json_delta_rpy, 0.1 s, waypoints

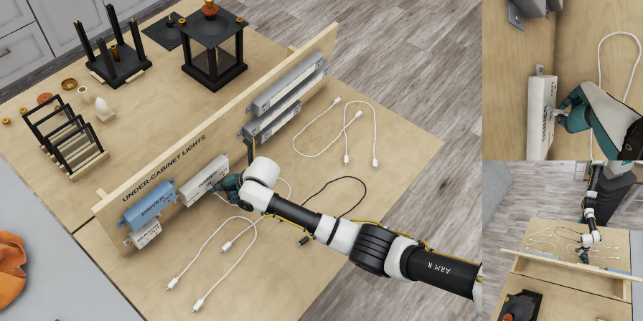R 617 -489 59, 86 19 -47, -33 -49 -81, 0, tips 12 38 123, 16 59 125, 6 45 63, -10 43 56, -22 42 51. Base. Camera 401 68 1058, 14 -55 -82, -97 -24 0

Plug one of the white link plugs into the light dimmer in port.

{"arm": {"position": {"x": -1.7, "y": -0.2, "z": -1.0}, "rotation": {"roll": 0.2, "pitch": 0.0, "yaw": 0.1}, "thumb": {"thumb_x": 0.6, "thumb_y": 2.6, "thumb_z": -0.8}, "index": {"index_x": 0.7, "index_y": -3.7, "index_z": -1.0}, "middle": {"middle_x": -0.1, "middle_y": 0.1, "middle_z": 0.0}, "ring": {"ring_x": -0.1, "ring_y": 0.3, "ring_z": -0.1}, "little": {"little_x": 0.6, "little_y": -0.7, "little_z": 0.0}}, "base": {"forward": 0.1, "left": 0.0, "turn_left": 0.0}}
